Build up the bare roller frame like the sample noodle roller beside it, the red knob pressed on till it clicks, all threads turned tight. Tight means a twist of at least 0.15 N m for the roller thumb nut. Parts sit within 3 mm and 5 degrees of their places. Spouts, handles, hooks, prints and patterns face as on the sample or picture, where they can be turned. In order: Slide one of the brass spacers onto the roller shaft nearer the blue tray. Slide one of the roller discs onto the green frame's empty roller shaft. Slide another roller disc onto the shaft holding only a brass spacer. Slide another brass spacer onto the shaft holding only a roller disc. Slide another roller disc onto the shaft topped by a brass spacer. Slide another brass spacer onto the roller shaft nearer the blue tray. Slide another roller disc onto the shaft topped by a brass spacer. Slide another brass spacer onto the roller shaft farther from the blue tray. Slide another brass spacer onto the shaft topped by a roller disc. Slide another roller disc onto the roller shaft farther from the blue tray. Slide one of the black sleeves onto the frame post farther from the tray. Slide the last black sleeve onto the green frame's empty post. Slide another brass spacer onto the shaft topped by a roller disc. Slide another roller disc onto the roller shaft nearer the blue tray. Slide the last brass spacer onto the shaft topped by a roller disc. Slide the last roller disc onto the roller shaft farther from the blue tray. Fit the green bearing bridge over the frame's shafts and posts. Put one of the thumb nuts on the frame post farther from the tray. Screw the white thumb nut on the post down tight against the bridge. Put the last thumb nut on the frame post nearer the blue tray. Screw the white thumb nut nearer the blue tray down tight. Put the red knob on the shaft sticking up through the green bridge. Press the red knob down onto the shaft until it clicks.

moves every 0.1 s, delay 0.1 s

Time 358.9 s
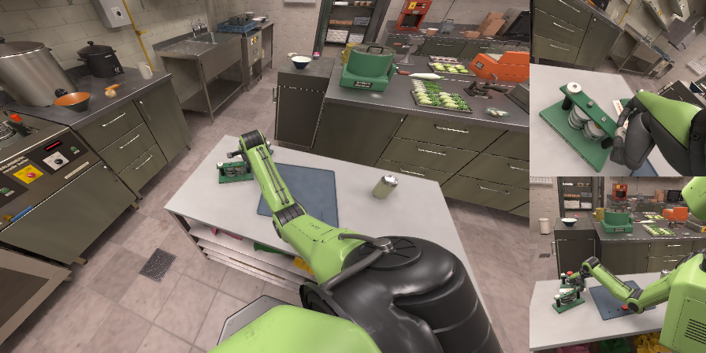C548 R478638394499600500475500597007t514531607i520562609m507543566r490541558e519615310 E472549

R506501501498517511500m500501498
R506501501499515511500
R506501501500513509500m500501499r500501499
R505501500500510507500
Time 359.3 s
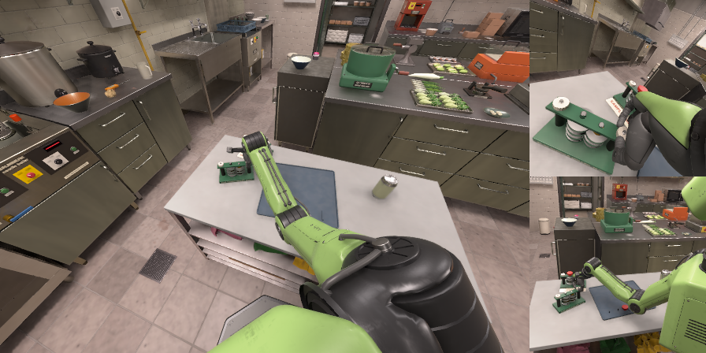C548 R478638395484599500497500600005t516532606i519561608m507544564r490542556e521617309 E472549

R504500500500506504500
hold
hold
R501500500500500500500
